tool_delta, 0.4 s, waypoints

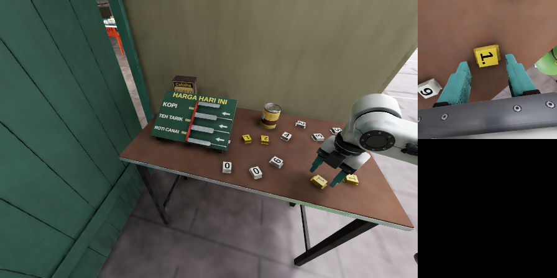R 359 429 297, 0 100 0, 56 0 -83, 53. Base. Head -49 43. Camera 476, 0 68 73, 100 0 0

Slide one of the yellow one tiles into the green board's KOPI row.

R500500525500500499473 B500500500 E501500
